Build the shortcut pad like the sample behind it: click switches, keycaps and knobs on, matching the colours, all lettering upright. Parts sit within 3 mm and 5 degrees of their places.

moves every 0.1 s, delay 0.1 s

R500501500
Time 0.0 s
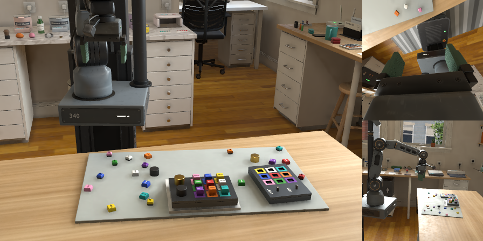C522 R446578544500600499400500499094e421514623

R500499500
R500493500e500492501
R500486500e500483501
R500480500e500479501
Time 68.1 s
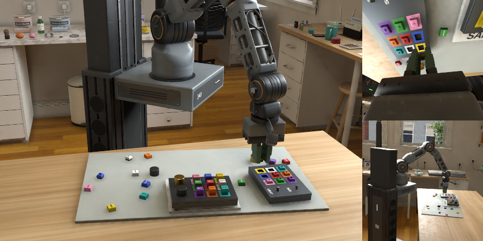C522 R554634501500600499402500481014e526520547

R501506500
hold
hold
hold
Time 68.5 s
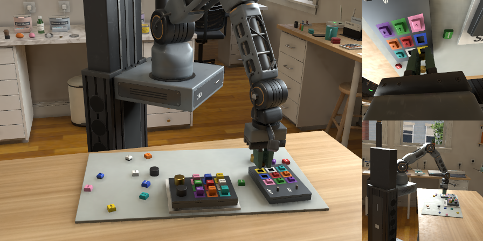C522 R554636502501600499402501481014e526521546

R500506500
R500511500
R500512499500499500500
R500509499
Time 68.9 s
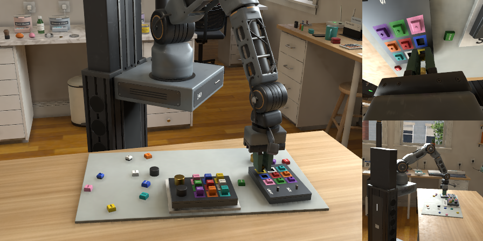C522 R554639501501600499402501480014e527523545

R499506500
R500504500
hold
hold
R500507500
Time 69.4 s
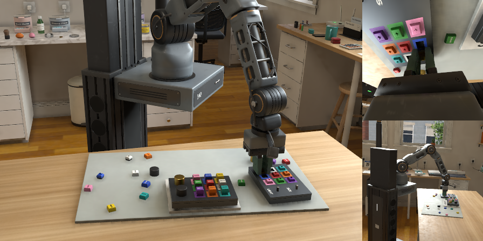C522 R554640501501600499402501480014e527524545

R500510500
R500512500
hold
R500507500
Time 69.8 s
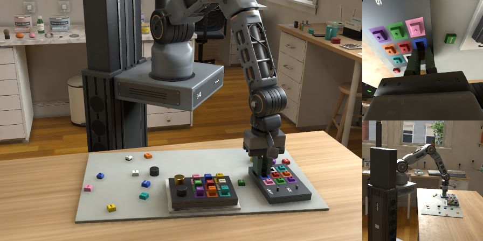C522 R554641501501600499402501480014e528525544

R500501500
R500499500
hold
hold
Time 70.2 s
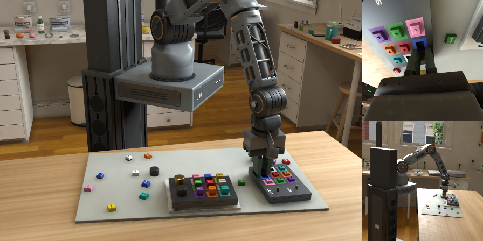C522 R554641501501600499402501480014e527524545

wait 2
R500499500500500500510
R500499500500500500505
hold
R500499500
R500501500
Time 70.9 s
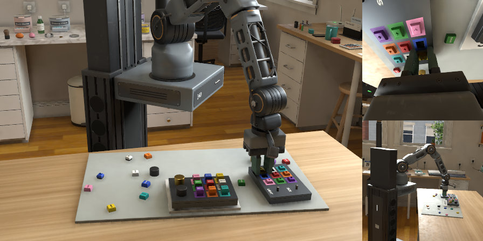C522 R554640501501600499402501480019e527524545

hold
hold
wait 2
R499493500
R496486501500501500508
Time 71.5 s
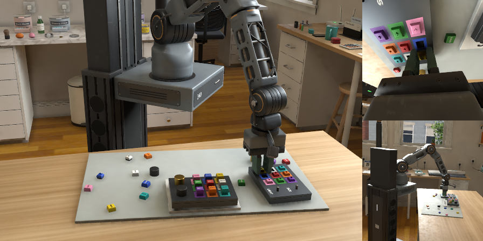C522 R554639501501600499402501480019e527523545

R481486506500505500500
R464491510500508500500
R453496512500510500500
R448498514500512501500
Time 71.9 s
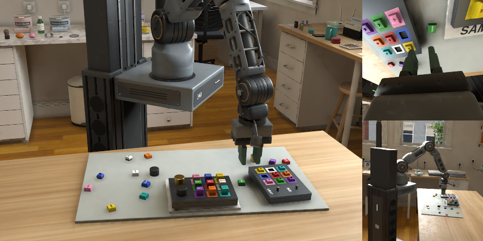C522 R540634505501600499400501491027e519515548

R446500515500512501500
R446501515500512500500
R446501515501512500500
R446501515501512501500
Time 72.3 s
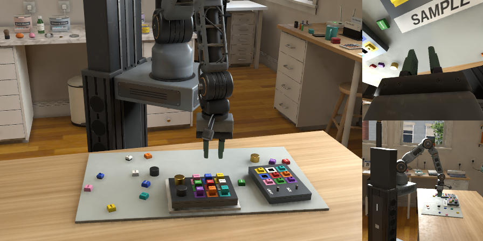C522 R516634512501600499400501509027e506509548

R446502514500512501500
R447501514500512500500
R446501515500512500500
R446502514500512501500
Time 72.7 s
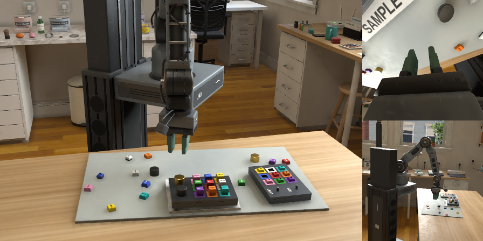C522 R492634519501600499404501528027e492506550

R446504514500512501500
R447506514500512501500
R454509512500511501500
R462512510500509500500
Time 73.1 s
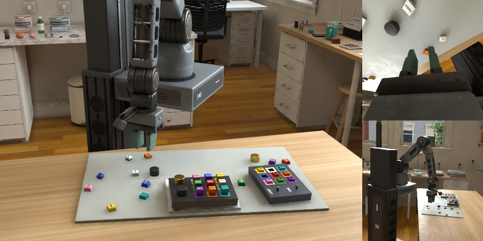C522 R470636525500600499410500544027e477507551

R475514506500505500500
R486514503500503501500
R494510501
R498505499
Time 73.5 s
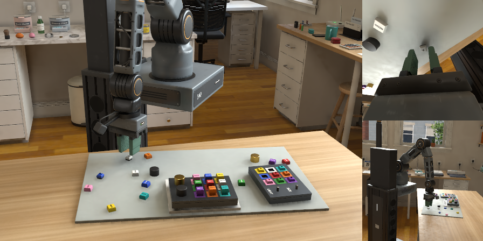C522 R462641527500600499413500550027e471511549

R500503499
hold
hold
hold
R500506501
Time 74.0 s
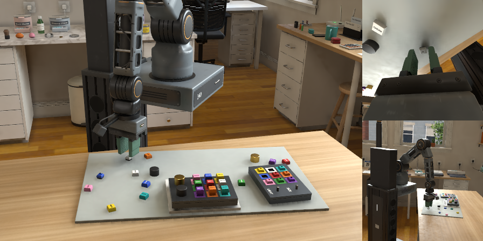C522 R462641527500600499413500549027e471511549

R500510501
R500510500
R500508500
R500505500
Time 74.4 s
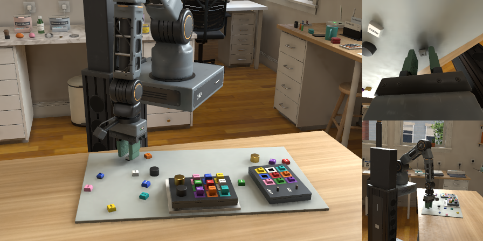C522 R462644527500600499413500550027e470514546

hold
hold
R500501500501500500473
hold
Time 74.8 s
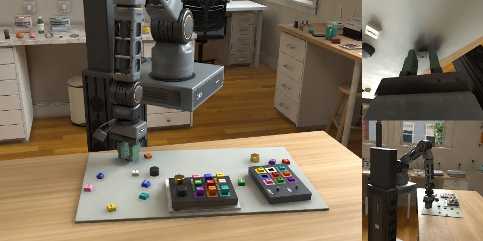C522 R462645527500600499413500550027e470514546

R500501500500500500500
hold
hold
hold
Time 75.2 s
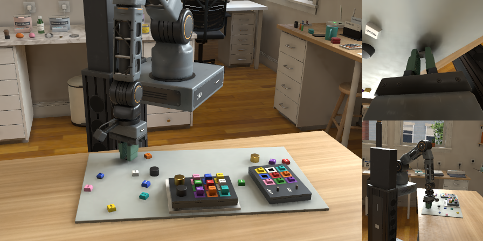C522 R462645527500600500413500550014e470514546

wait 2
R501493499
R505483498500499500500
R518477496500496500500
R532477494500493500500
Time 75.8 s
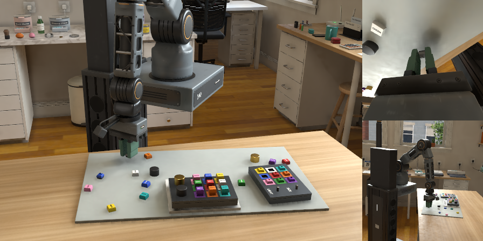C522 R464640527500600499413500549014e474509550

R546482490500491500500
R554489488500489499500
R558496487500488499500
R559500487500488499500
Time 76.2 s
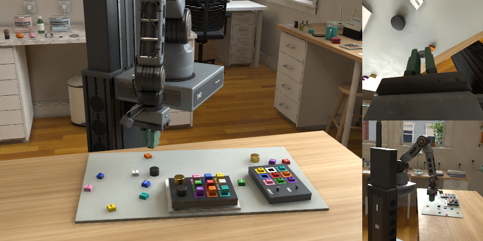C522 R485632522499600499406500535014e490505552

R559501487500488499500
R559501486500488499500
R559502487500487500500
R559502487500487500500
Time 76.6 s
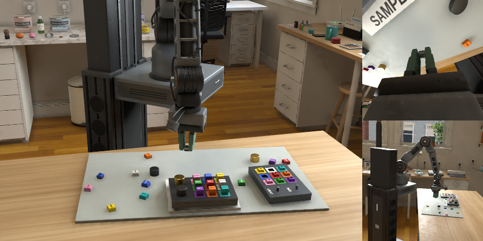C522 R511632516500600499401500517014e505507551

R559502486500488499500
R559502486500488499500
R559503486500488499500
R558503487500488499500
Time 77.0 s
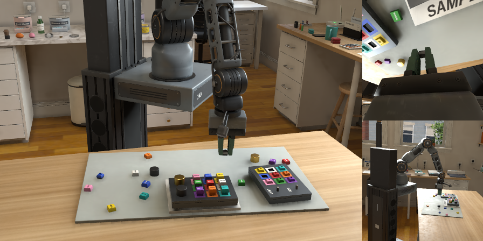C522 R537632510500600499400500498014e519512550

R552505489500489499500
R543506490500491499500
R530508492500494500500
R519509495500496500500
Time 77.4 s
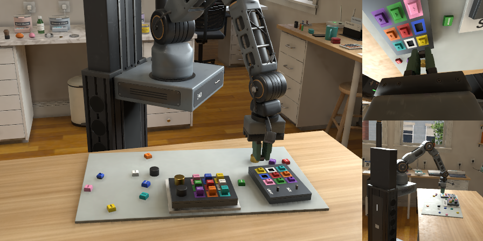C522 R558633506500600499401500483014e529520549

R509507498
R503504499
R500503499
hold
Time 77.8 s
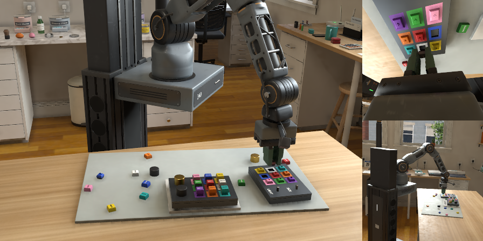C522 R561636505500600500402500481014e530522548

hold
hold
R500506500
R500511500
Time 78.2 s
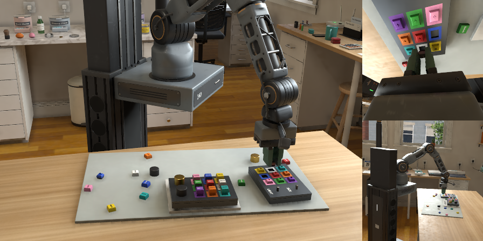C522 R561637505500600499402500481014e530522548

R500511500
R500508500
R500506500
hold
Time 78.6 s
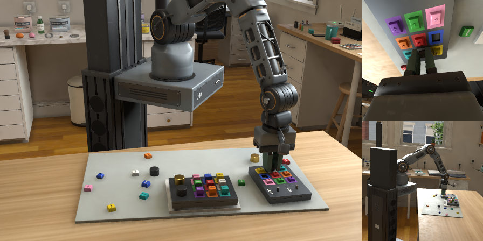C522 R561640505500600500402500481014e531525547

R500503500
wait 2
R500506500
R500510500
R500512500
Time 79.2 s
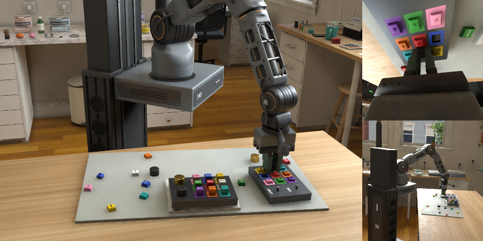C522 R561640504500600499402500481014e531525547

hold
R500507500
R500501500
R500499500
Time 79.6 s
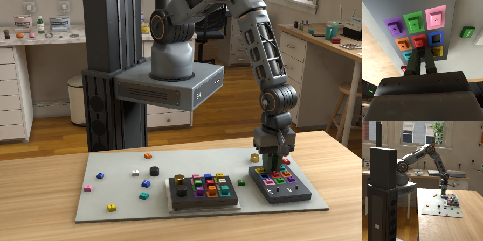C522 R561640504500600499402500481014e531525547

hold
hold
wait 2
R500499500500499500510
R500499500500499500505
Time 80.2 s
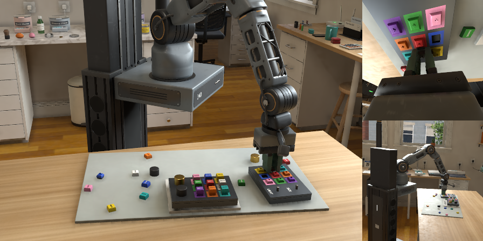C522 R561640504500600500402500480014e531525547

hold
hold
R500501501
hold
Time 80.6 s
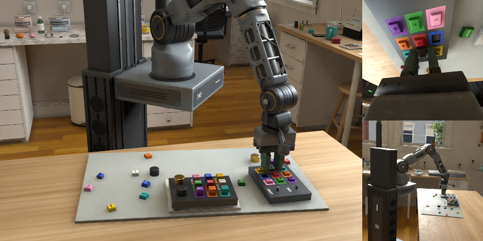C522 R561640505500600500402500480019e531524547

hold
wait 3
R499492500
R495485499500501500508
R478486499500503500500
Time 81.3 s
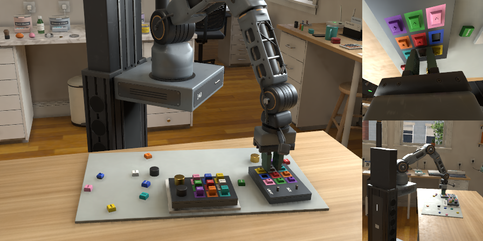C522 R561637505500600499402500480019e530522548

R460493499500505500500
R448496497500507500500
R443499497500508500500
R441500498500508500500
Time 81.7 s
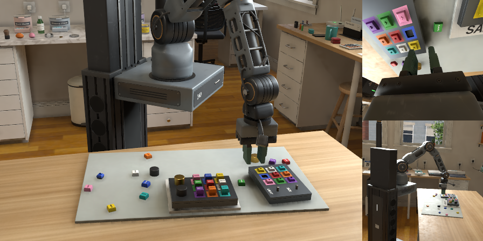C522 R542634504500600499401500488027e519515547

R440501498500507500500
R440501498500507501500
R441501497500508501500
R441501497500508500500
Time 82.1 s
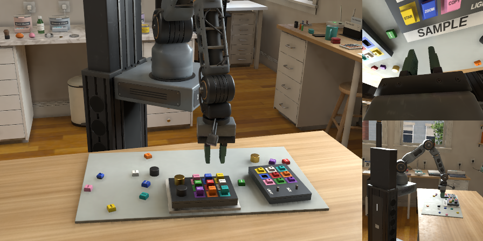C522 R516634503500600499400500500027e504512545

R440501497500507500500
R440501497500507501500
R440502497500508501500
R441502497500508501500
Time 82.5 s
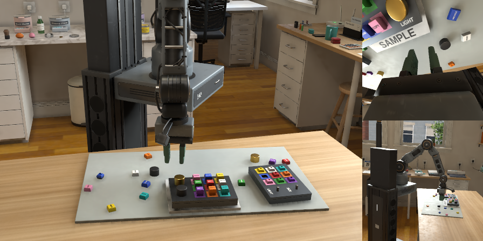C522 R489633502501600499401501512027e488512544

R441502497500507501500
R440503497500507501500
R441505497500507500500
R448509497500507500500
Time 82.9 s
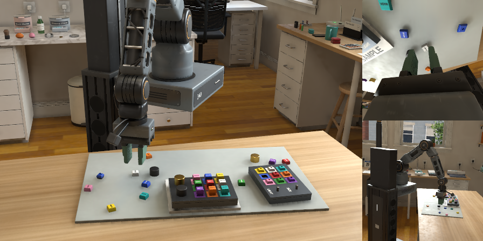C522 R463634502500600499403500523027e474514545

R458512497500506501500
R473513498
R485513499500501501500
R493510499500501501500
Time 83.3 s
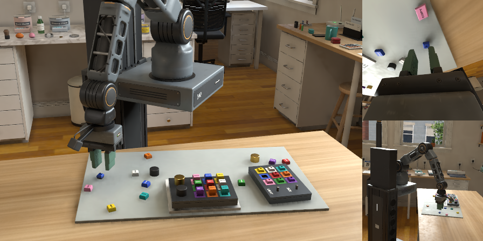C522 R447639501500600499404500530027e466520543

R498506500
R500503500500500500500
hold
hold
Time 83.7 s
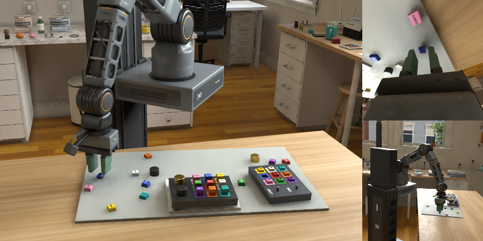C522 R446641501500600499405500530027e465521543

R501506499
R501511499
R500511500
R500508500
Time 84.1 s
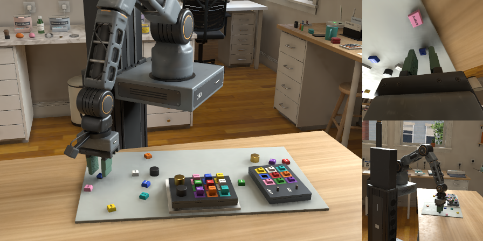C522 R446643501500600499405500530027e465523541

R500505500
hold
hold
R500501500500500500473
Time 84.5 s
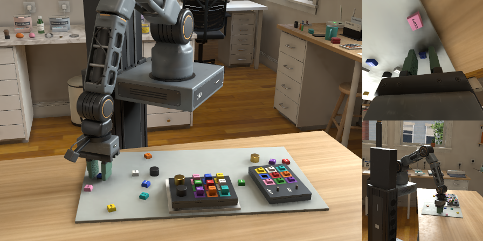C522 R446645501500600499405500530027e464524541

hold
hold
hold
hold
hold
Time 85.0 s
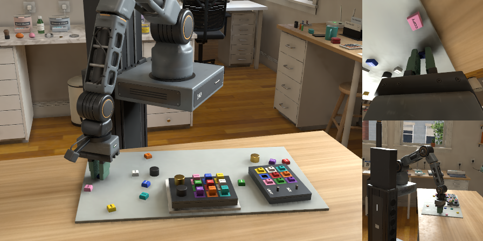C522 R446645501500600499405500530014e464524541

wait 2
R501492500
R504482500
R515474500500498500500
R527471499500496500500
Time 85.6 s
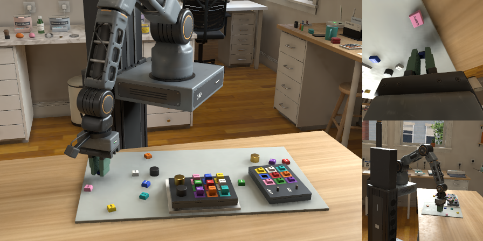C522 R448639501500600499405500530014e467518544

R541476498500495500500
R551484498500493500500
R557492497500492500500
R558498497500492499500
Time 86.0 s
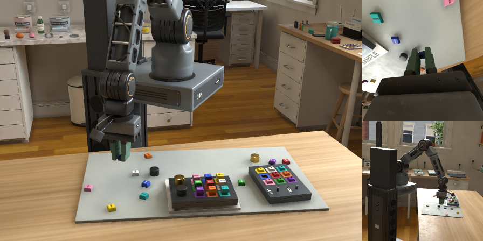C522 R467630500499600499402499521014e480511546

R559501498501492499500
R559501497500492499500
R559501497500492499500
R558501497500493500500
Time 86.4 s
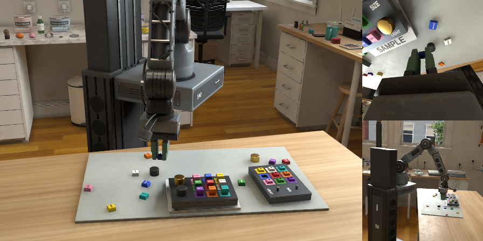C522 R493629498500600499400500509014e494510545

R559502497500492500500
R559502497500492499500
R559502498500492499500
R559502497500492499500
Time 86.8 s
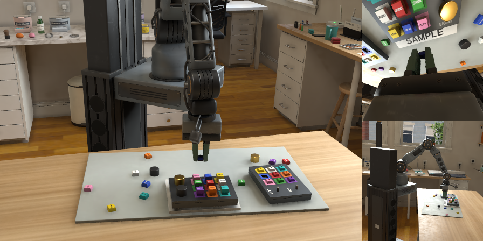C522 R519629497500600500400500497014e509513546

R559503497500492499500
R557505497500492500500
R550508498500493500500
R541511498500495499500
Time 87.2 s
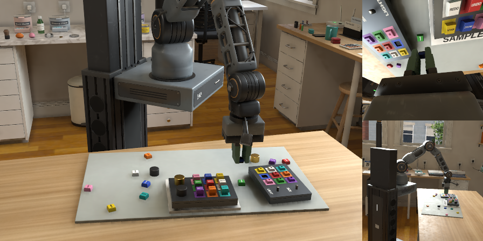C522 R544630496500600499401500485014e521519546

R527513498500497499500
R515513499500498500500
R506510499
R501506499
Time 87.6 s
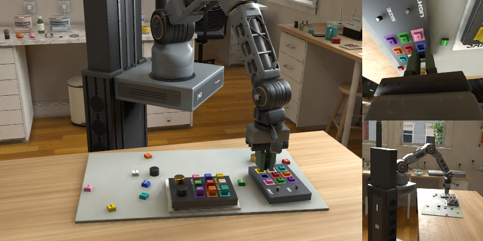C522 R555635496500600500402500480014e526524544

hold
hold
hold
R500507500
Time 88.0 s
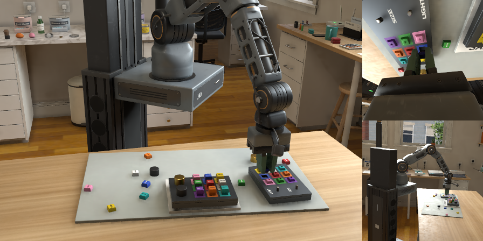C522 R555636495500600500402500480014e526524544

R500511500
R500511500
R500508500
R500506500
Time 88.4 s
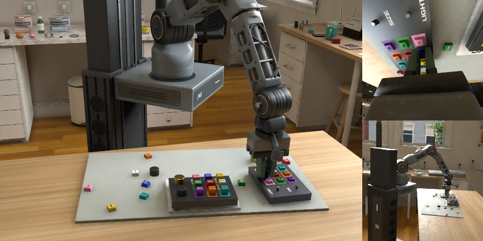C522 R555640495500600500402500480014e527527543

R501505500
hold
hold
R500507500
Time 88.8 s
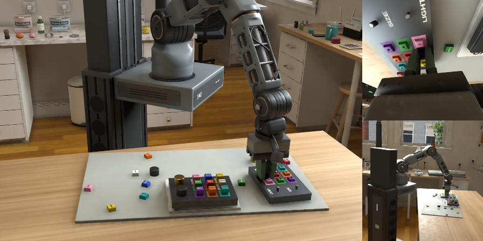C522 R555640495500600499402500480014e527527543

R500510500
R500512500
hold
R500507500
